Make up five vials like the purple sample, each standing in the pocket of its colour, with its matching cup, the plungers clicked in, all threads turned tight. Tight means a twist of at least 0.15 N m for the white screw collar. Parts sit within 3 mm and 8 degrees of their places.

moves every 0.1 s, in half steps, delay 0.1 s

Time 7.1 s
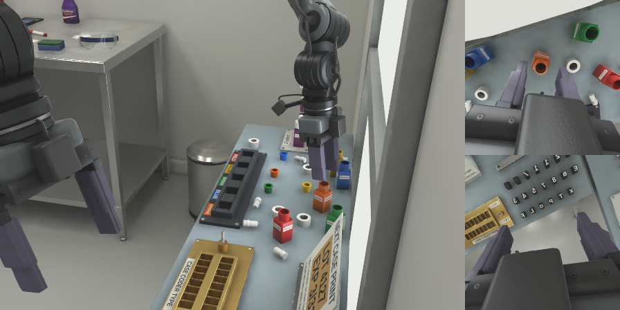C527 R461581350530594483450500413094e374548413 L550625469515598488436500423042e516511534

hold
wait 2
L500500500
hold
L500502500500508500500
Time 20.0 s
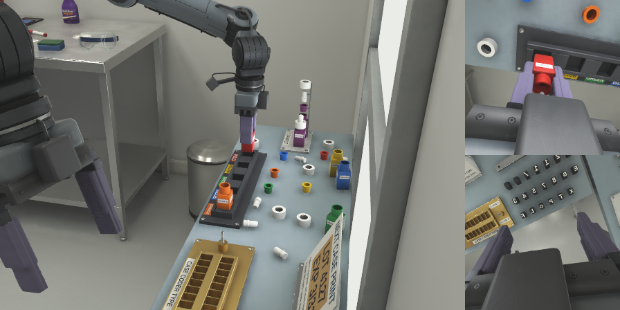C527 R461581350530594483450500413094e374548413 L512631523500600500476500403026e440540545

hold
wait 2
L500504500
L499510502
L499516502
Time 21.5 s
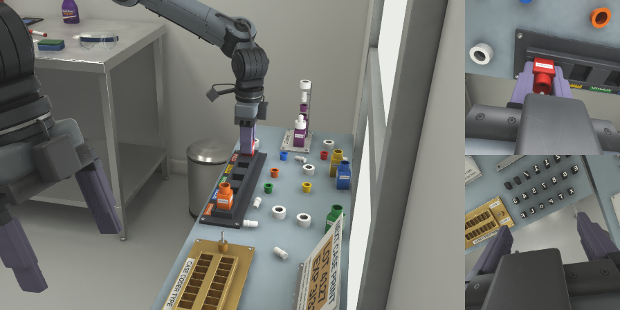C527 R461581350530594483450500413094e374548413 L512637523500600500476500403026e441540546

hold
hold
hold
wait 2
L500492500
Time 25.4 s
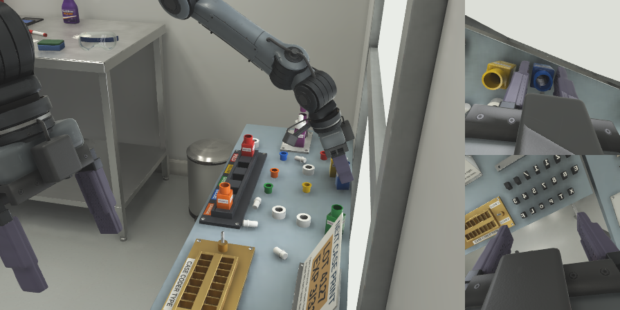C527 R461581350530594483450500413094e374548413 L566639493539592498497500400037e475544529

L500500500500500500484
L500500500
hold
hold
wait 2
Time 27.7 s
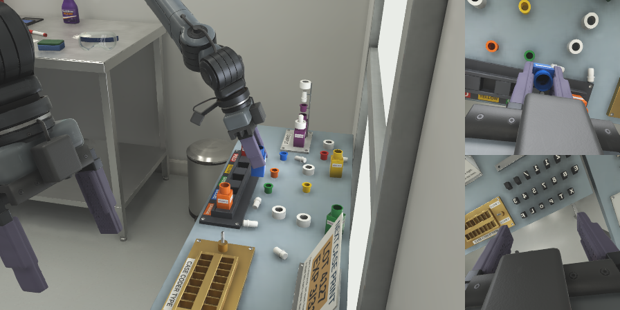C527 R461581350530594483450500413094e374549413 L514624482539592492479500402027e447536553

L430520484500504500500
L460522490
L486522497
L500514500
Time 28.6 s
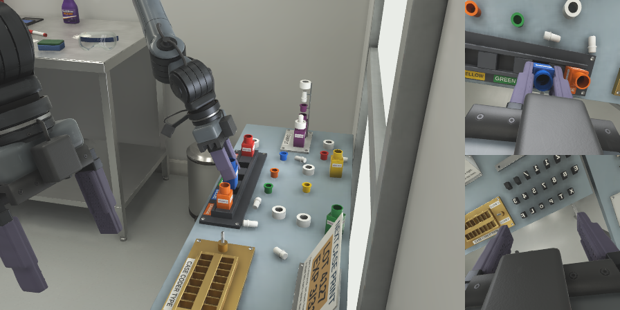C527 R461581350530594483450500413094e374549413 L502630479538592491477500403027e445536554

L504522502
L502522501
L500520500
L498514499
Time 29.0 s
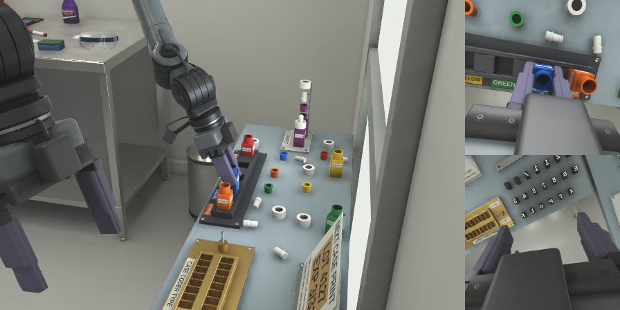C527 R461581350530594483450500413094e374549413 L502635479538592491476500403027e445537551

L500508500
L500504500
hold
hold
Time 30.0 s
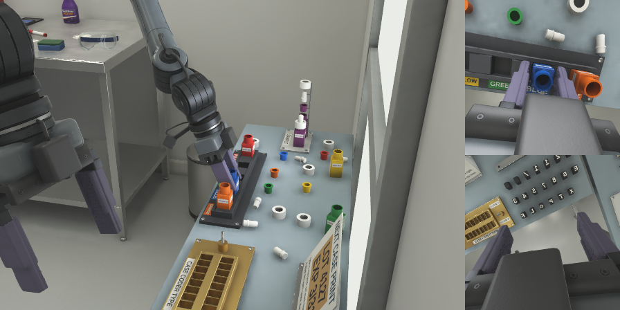C527 R461581350530594483450500413094e374549413 L502637479538592491476500403038e445538551

L500498500
L500484500
L502468501500500500504
L505448498
L514436491501504503500
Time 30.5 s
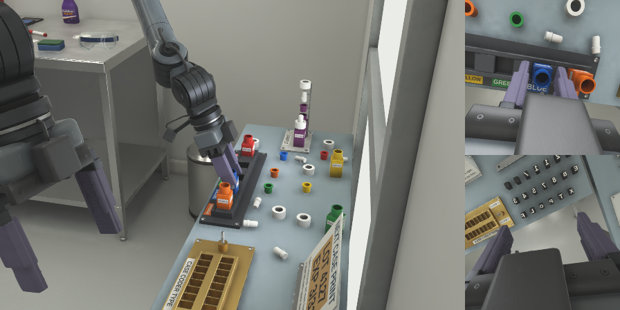C527 R461581350530594483450500413094e374549413 L503632479538592491476500403038e445537552

L542452472503510504500
L574476453503514506500
L590490441504518509500
L590496441508522511500
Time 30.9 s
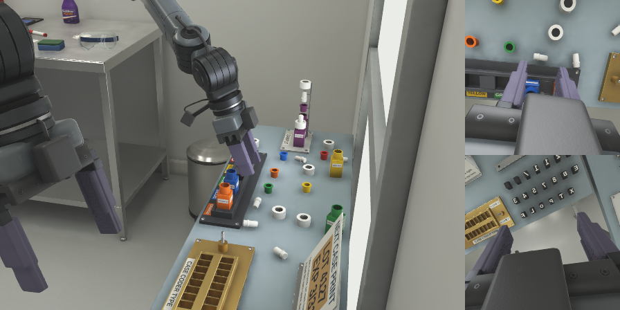C527 R461581350530594483450500413094e374549413 L514623472534594489468501405042e448538550

L589498442507524513500
L590500443505524512500
L589502442503524511500e573518403
L589502442503522511500
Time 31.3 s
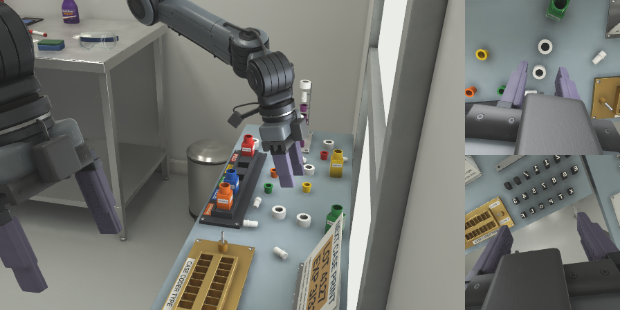C527 R461581350530594483450500413094e374548413 L537623458522597489449501414042e463548524

L586504443503518508500
L573510450501514507500
L544516471500508504500
L516518490502504501500
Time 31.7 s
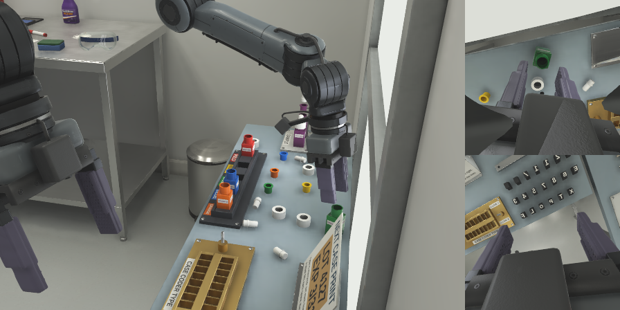C527 R461581350530594483450500413094e374548413 L552625448516598487441499420042e477547510

L500514500
hold
hold
hold
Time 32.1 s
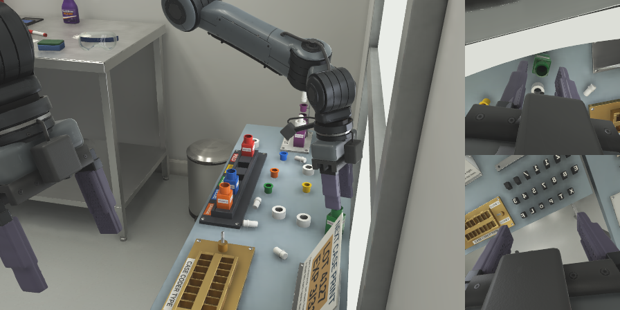C527 R461581350530594483450500413094e374548413 L552627447516598488440500420042e480546508

hold
hold
L500508500
L500520500500502500500
L498532499
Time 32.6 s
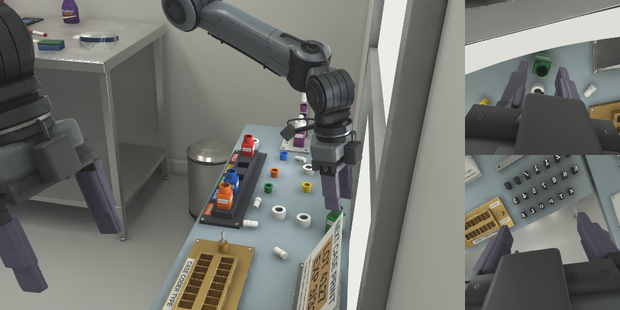C527 R461581350530594483450500413094e374548413 L552628447516598488440500420042e480546508

L500542500498504499500
L499540502
L499534502500502500500
L498522499500502500500
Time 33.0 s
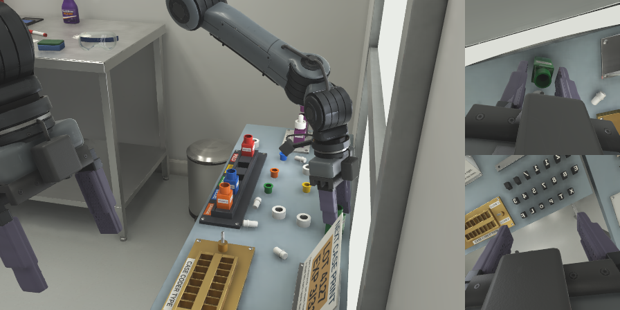C527 R461581350530594483450500413094e374548413 L552637447516598487438500422042e482545507

L500510500
L500504500
L500502500
hold
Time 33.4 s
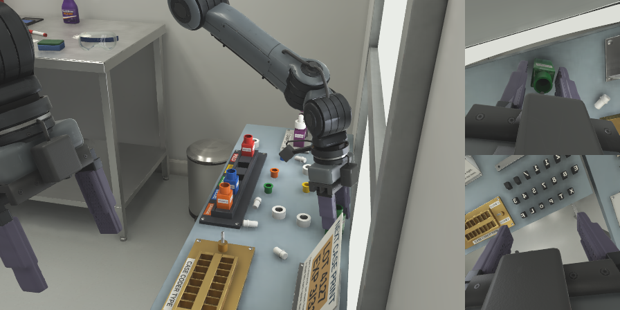C527 R461581350530594483450500413094e374548413 L552639447516598487437500422042e483544506

L499500502500500500480
hold
L500500500
hold
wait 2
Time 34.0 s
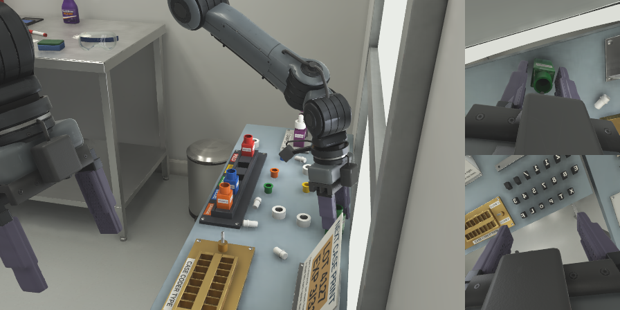C527 R461581350530594483450500413094e374548413 L552639447516598487437500422035e483544506

hold
hold
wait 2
L500486500
L499472502500498500500
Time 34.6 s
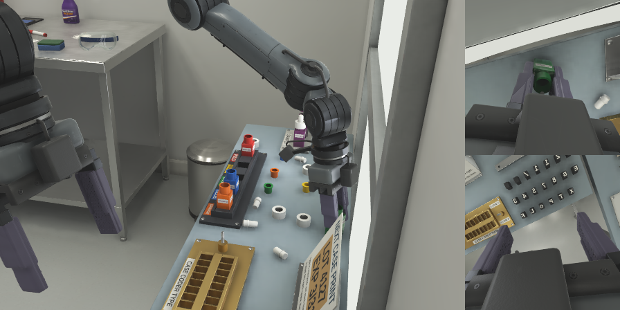C527 R461581350530594483450500413094e374548413 L552639447516598487437500422026e483544506

L491462509500496500500
L480458521500494500500
L460462542500488500500
L443468558499484502500
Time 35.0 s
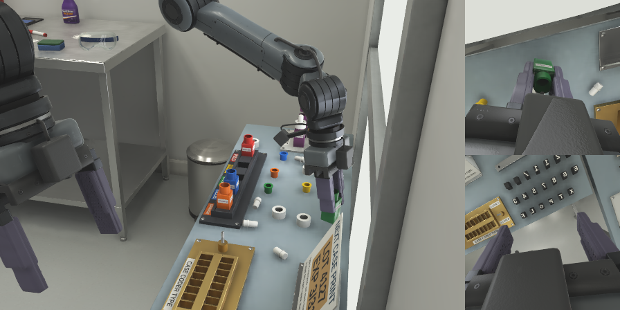C527 R461581350530594483450500413094e374548413 L547629452516598488442500419026e475547513

L431476568499482502500
L430482569502480501500
L429488571502480501500
L430492569500480500500
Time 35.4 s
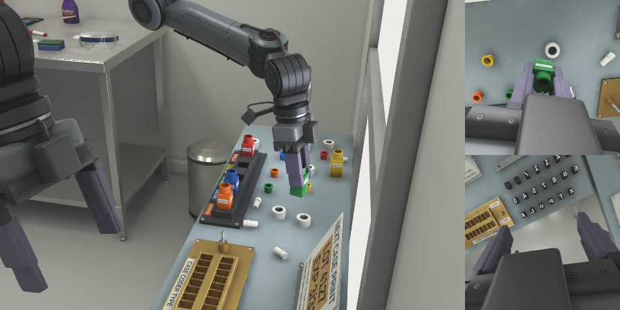C527 R461581350530594483450500413094e374548413 L534625465517598490452500412026e460549523

L430498569500478500500
L430500569500478500500
L430504569500482500500e436468566
L432508570500484500500
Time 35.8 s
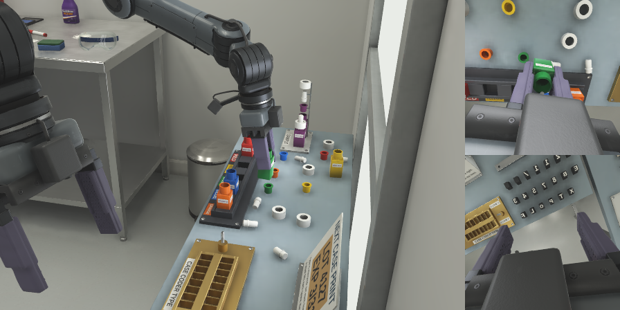C527 R461581350530594483450500413094e374548413 L518624481519598493467499406026e443545535

L440514563500486500500
L449522550500490500500
L470524527
L490522511501498498500
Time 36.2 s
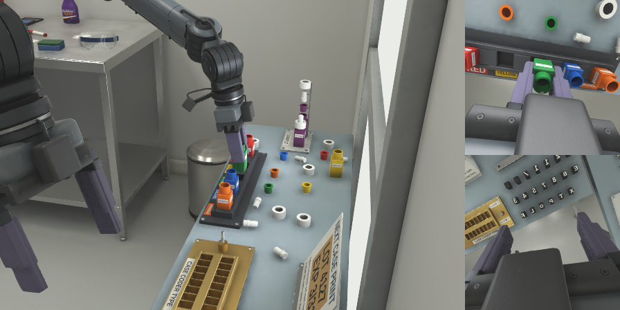C527 R461581350530594483450500413094e374548413 L505628493519598495476499403026e432538547

hold
hold
L500500500
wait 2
L500504500
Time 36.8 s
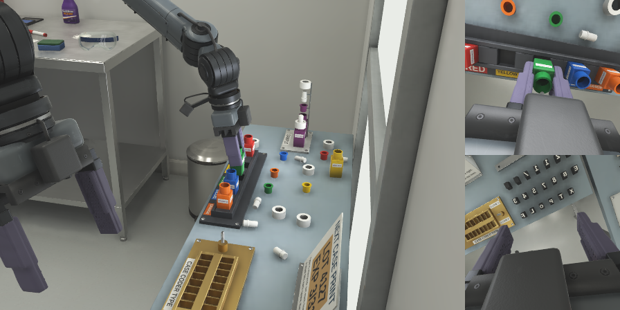C527 R461581350530594483450500413094e374548413 L505630494520598495476500403026e432537549

L502510501
L502516501
L502522501
L500522500
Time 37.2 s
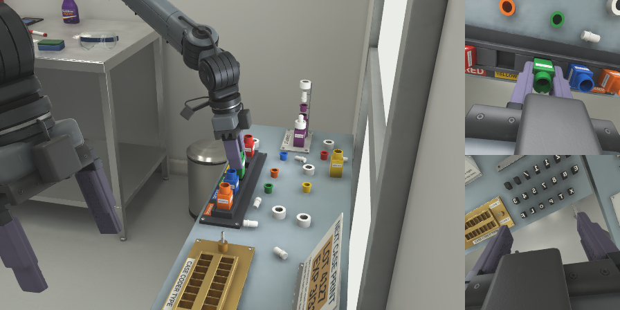C527 R461581350530594483450500413094e374548413 L505633494520598495476500403026e433537548

L500520500
L500516500
L500510500
hold
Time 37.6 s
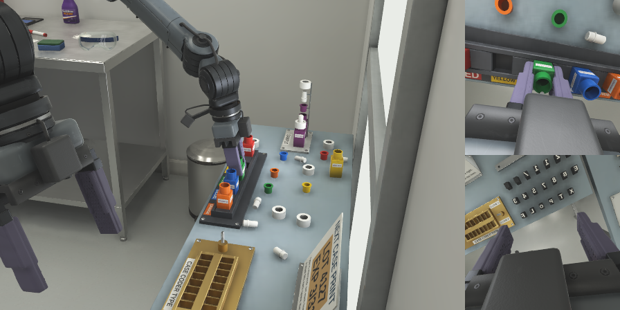C527 R461581350530594483450500413094e374548413 L505637494520598495476500403026e435538547

hold
L500502500499500502511
hold
hold
hold
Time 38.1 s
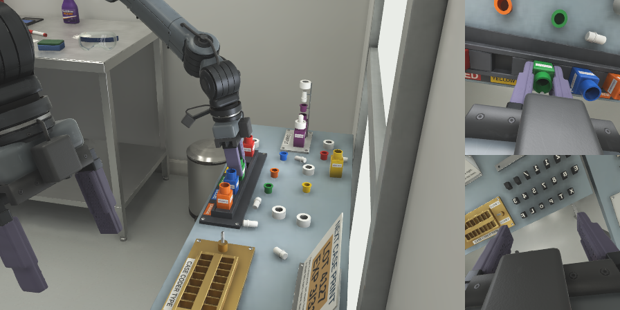C527 R461581350530594483450500413094e374548413 L505637494519598495476499403030e435538547

hold
hold
L500496500
L500484500
L500470500500500500504
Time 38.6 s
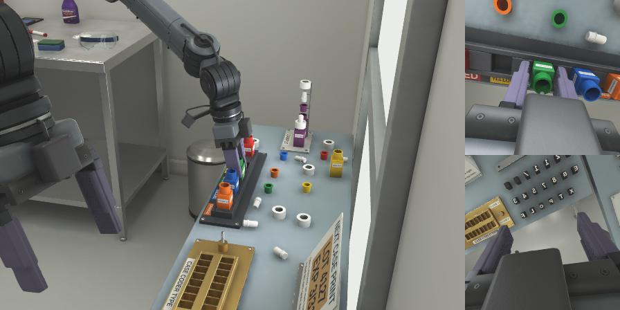C527 R461581350530594483450500413094e374548413 L505637494519598495476499403037e435538547

L502452501
L508440502
L535448507
L562466512500498500500
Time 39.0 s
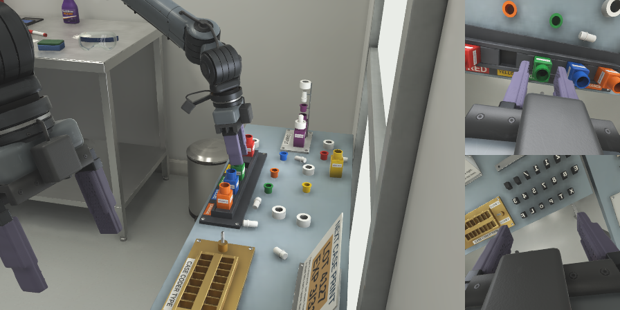C527 R461581350530594483450500413094e374548413 L506627494519598495476499403037e431537548

L582478516500496500500
L591486520502496501500
L597492521502496501500
L598494520500494500500
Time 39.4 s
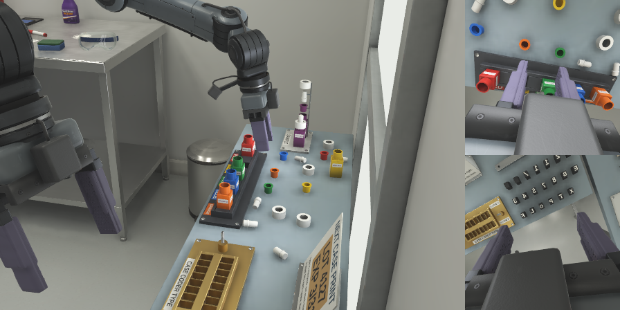C527 R461581350530594483450500413094e374548413 L523621498519598495478500402041e438543539

L596498519500494500500
L595500520500496500500
L597504521500496500500
L594508522500496500500
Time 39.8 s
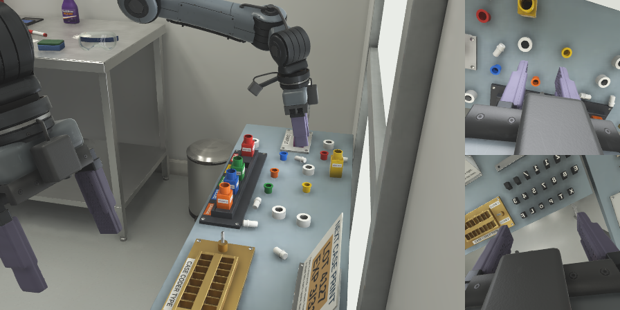C527 R461581350530594483450500413094e374548413 L544621502519598496482499402041e455547531

L585514519501496498500
L569520516
L538524509
L512522502
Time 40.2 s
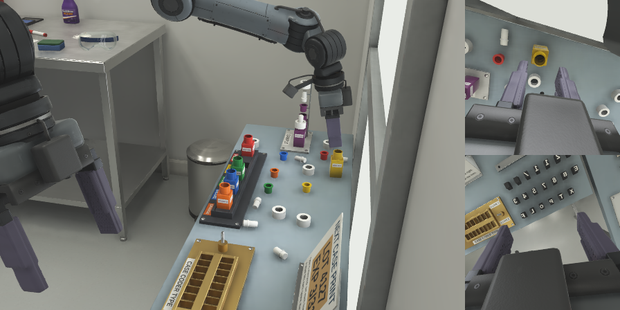C527 R461581350530594483450500413094e374548413 L563624507519598497485500401041e472544529

hold
L500502500500500500500
hold
hold
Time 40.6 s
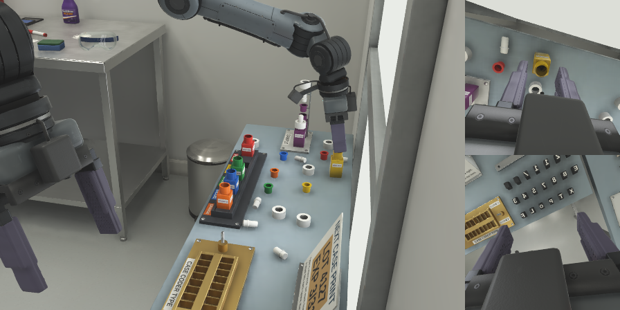C527 R461581350530594483450500413094e374548413 L565627507519598497485500401041e475544529

hold
hold
L498500499
hold
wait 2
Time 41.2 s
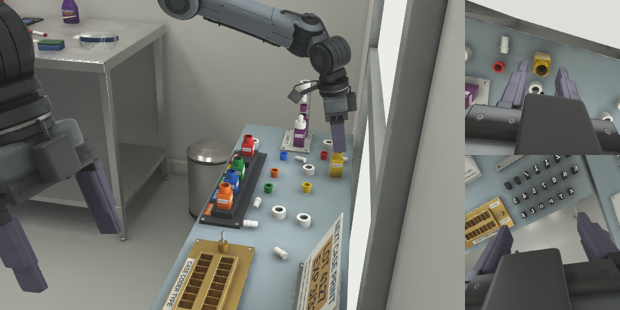C527 R461581350530594483450500413094e374548413 L564627507519598497485500401041e474544529

L500508500
L498520499
L500532500
L501542498
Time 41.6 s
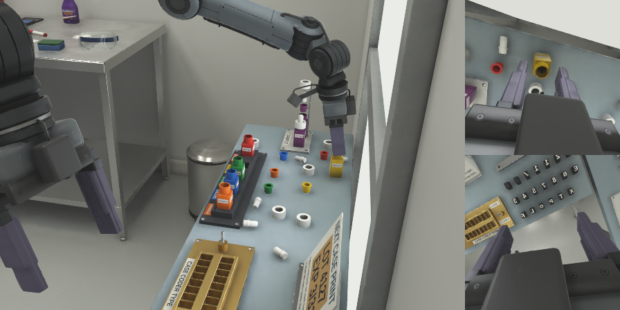C527 R461581350530594483450500413094e374548413 L564631507519598497485500401041e476544529

L500540500
L499534502
L500522500
L501510498
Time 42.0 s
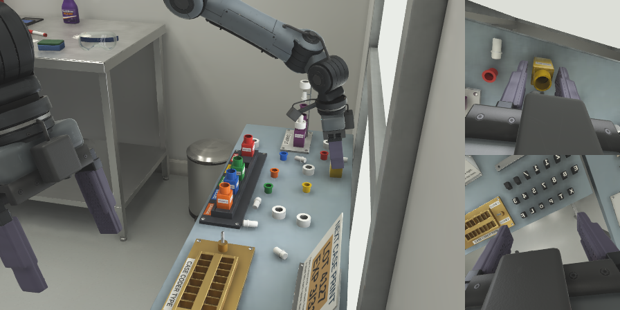C527 R461581350530594483450500413094e374548413 L564638507519598497485500401041e478543528

L500504500500498500500
hold
hold
L500500500500500500480
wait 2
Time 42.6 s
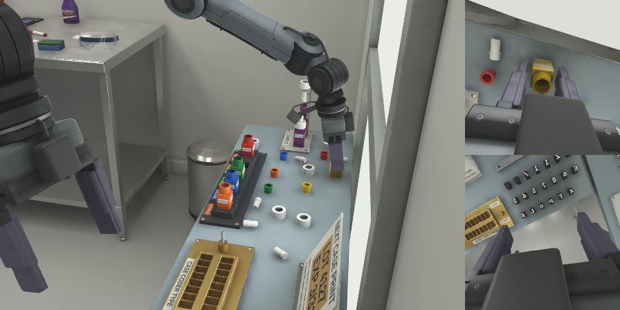C527 R461581350530594483450500413094e374548413 L565639507519598497486500401041e478543527

hold
hold
hold
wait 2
L500486500
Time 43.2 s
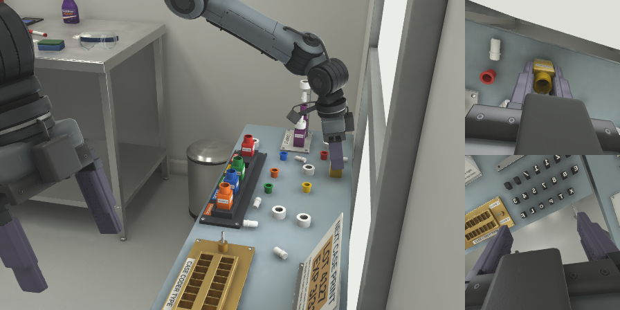C527 R461581350530594483450500413094e374548413 L565639507519598497486500401027e478543527

L498472499
L486462502
L469456499500502500500e458506523
L440460503500504500500
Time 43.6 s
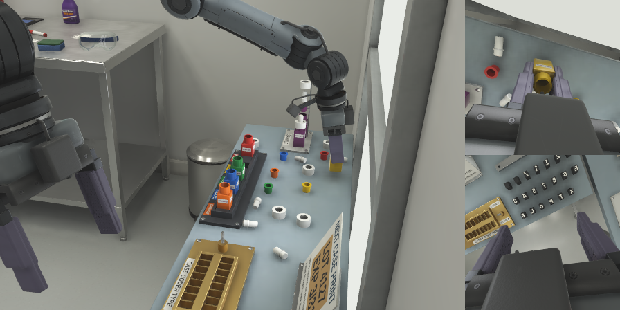C527 R461581350530594483450500413094e374548413 L563634507520598497486500401026e475544529

L417466504500504500500
L403476504499504502500
L400482502499506502500
L400490502500506500500
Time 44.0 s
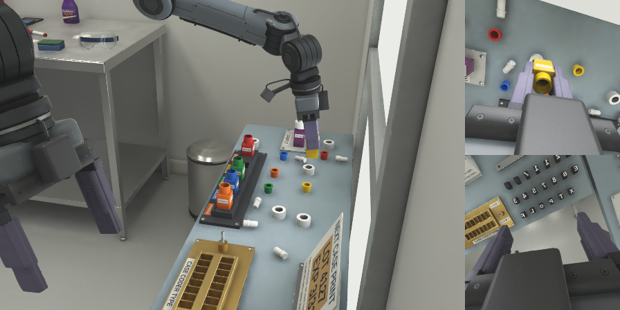C527 R461581350530594483450500413094e374548413 L547626507519598496483500402026e458545535

L399496504500506500500
L399502504500506500500
L402508503500504500500
L411516501
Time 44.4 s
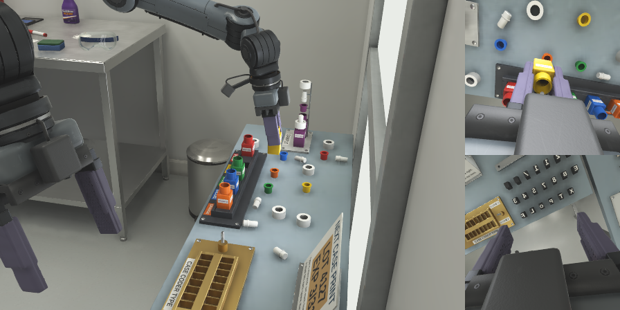C527 R461581350530594483450500413094e374548413 L522624508519598496478500403026e434540544

L429522501500502500500
L461522502
L487522502
hold
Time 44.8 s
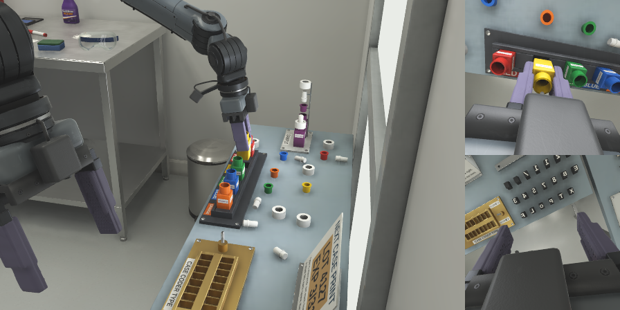C527 R461581350530594483450500413094e374548413 L509628508519598495477500403026e428536548

L500504500
L500500500
hold
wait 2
L500504500
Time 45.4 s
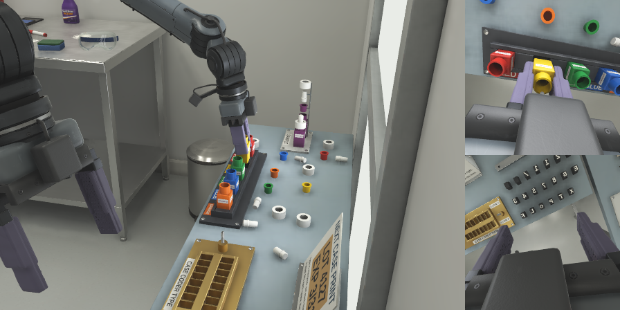C527 R461581350530594483450500413094e374548413 L509630508519598495477500403026e428536548

L500510500
L502516501
L502522501500502500500
L500522500
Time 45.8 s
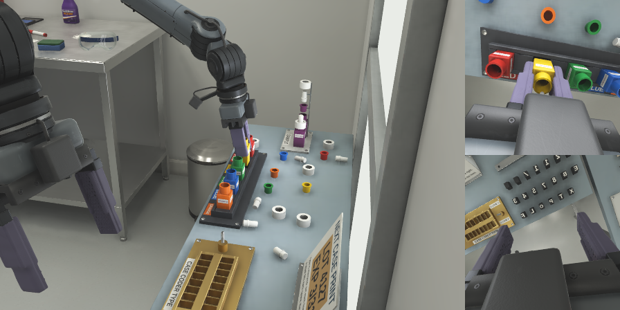C527 R461581350530594483450500413094e374548413 L509632509519598495477500403026e429536548

L500520500
L500516500
L500510500
hold
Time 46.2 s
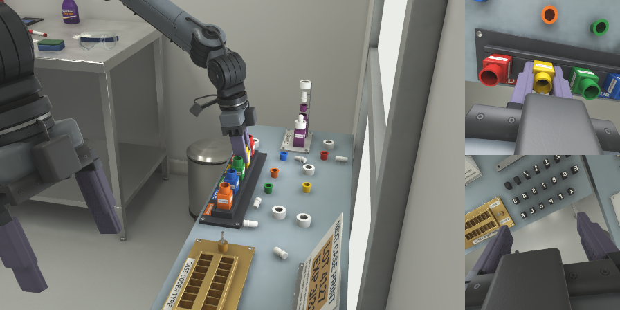C527 R461581350530594483450500413094e374548413 L509637509519598495476500403026e431537548

hold
L500502500500500500511
hold
hold
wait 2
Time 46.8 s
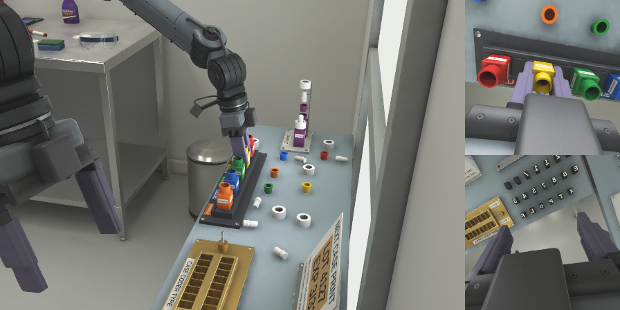C527 R461581350530594483450500413094e374548413 L509637509519598495476500403037e431537547

hold
L500492500
L500478500
L500458500500500500496
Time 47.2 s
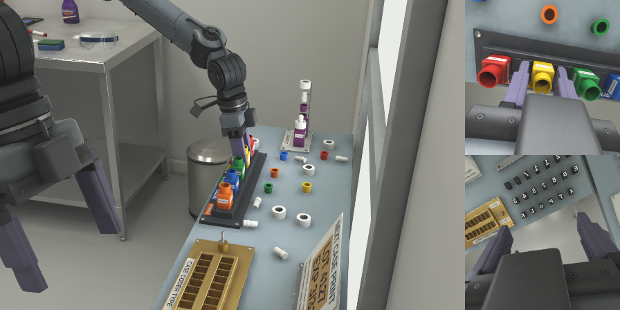C527 R461581350530594483450500413094e374548413 L509637509519598495476500403037e431537547

L504440500501500503500
L521444495502500505500
L543464491503500508500
L559490486502500513500
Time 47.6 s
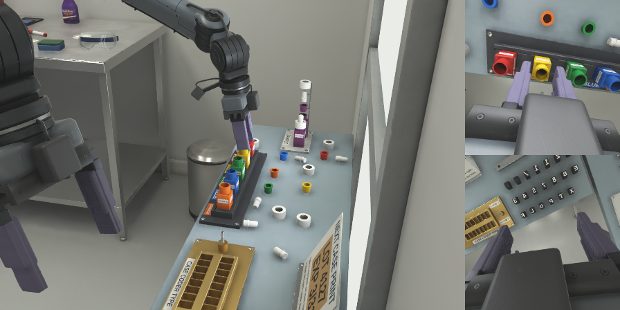C527 R461581350530594483450500413094e374548413 L511626508517598496476500403033e429537546

L569516484504500518500
L561540487504500518500
L543558491505500516500
L520560497504500513500
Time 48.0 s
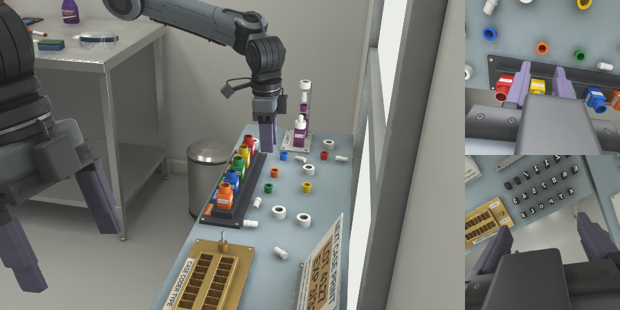C527 R461581350530594483450500413094e374548413 L524628505506600498476499403033e446546534

L507546499
L500528500
L499512502
hold
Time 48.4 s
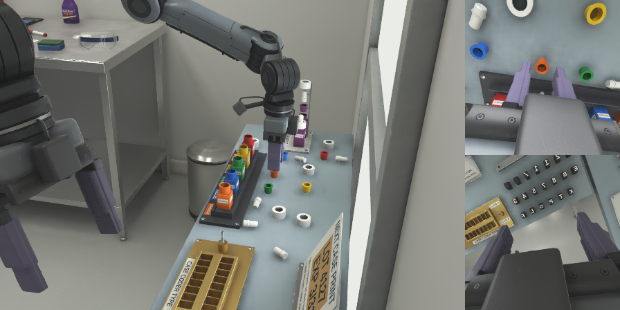C527 R461581350530594483450500413094e374548413 L527639505500600500476500403033e455547532

L500500500
hold
L498504499
L500512500
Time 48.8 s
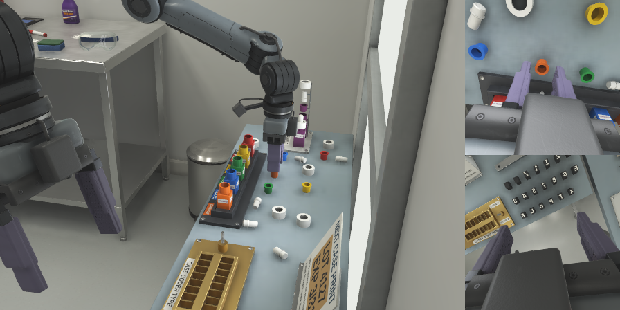C527 R461581350530594483450500413094e374548413 L527639505500600500476500403033e455547532

L500516500
L500514500
L500510500
L501504503502498501500
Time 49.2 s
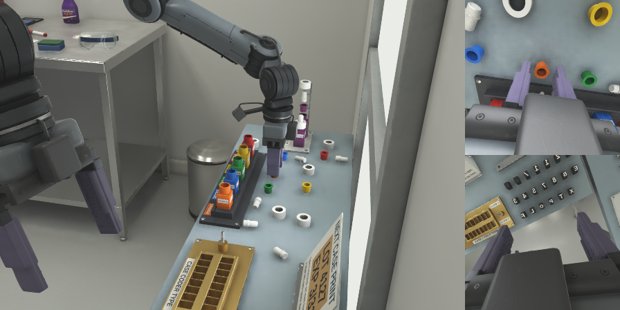C527 R461581350530594483450500413094e374548413 L527642505500600500476500403033e456546533

hold
L501500498500500500500
L501500498500500500482
L500500500
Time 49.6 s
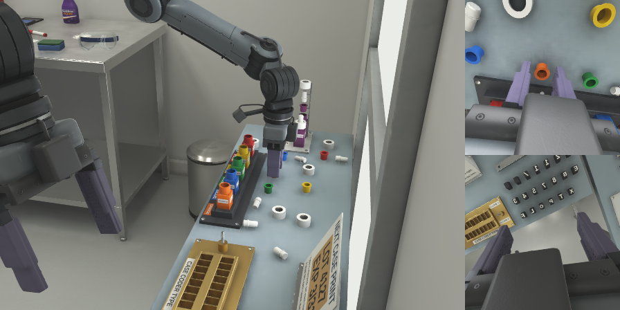C527 R461581350530594483450500413094e374548413 L527643505500600500476500403033e456546532

L500500500
hold
hold
hold
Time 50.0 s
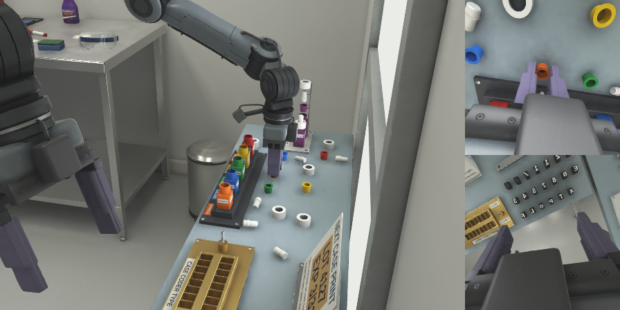C527 R461581350530594483450500413094e374548413 L527643505500600500477500403019e456546532

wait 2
L500486500
L499468497
L495446493
L488428485e470510475
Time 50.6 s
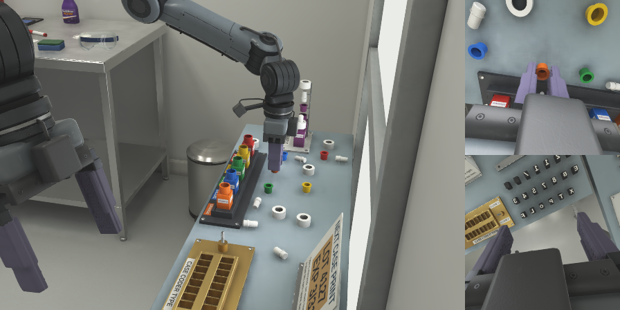C527 R461581350530594483450500413094e374548413 L527638504500600500476500403019e455547532

L474428468e464512456
L461436450
L451450434
L445462428
